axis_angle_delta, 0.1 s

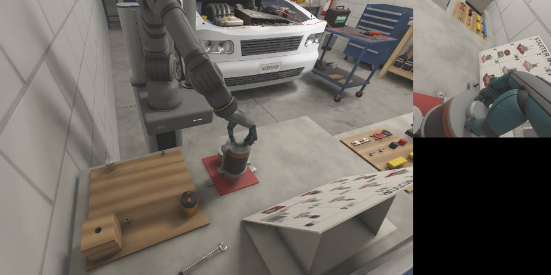R 448 148 993, 1 -1 -100, 50 86 0, 25, tips 13 20 104, 17 57 105, 3 58 105. Base. Camera 799 -112 1379, -68 30 -67, 37 93 4

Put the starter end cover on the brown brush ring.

position: 0.0 0.0 -0.1; gripper: 2.6; thumb: 0.0 -0.1 0.0; index: 0.0 0.1 0.0; middle: 0.0 0.1 0.0
base: 0.0 0.0 0.0
